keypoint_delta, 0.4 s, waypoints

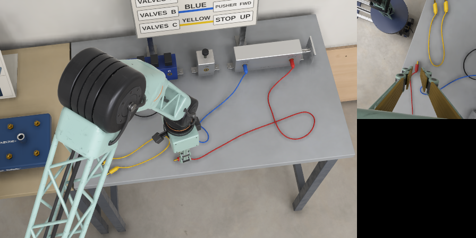R -53 1517 589, 0 100 0, -32 0 95, 30. Camera 2426, -4 90 42, 100 4 0

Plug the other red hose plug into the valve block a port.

R501530501499500499499500499
